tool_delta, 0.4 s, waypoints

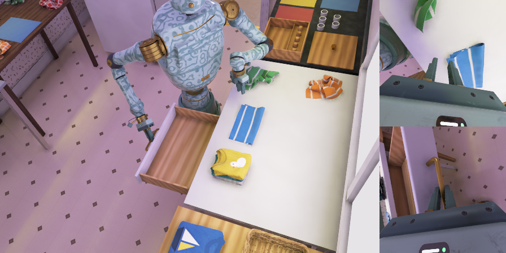R -405 1555 1124, 33 67 -67, -72 64 28, 12. L 133 1394 1311, 9 98 -15, 55 -17 -81, 26. Base. Camera 2279, -9 79 61, 99 11 0

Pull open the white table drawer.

R500500499500500500515 L501500501500500500500 B500500500
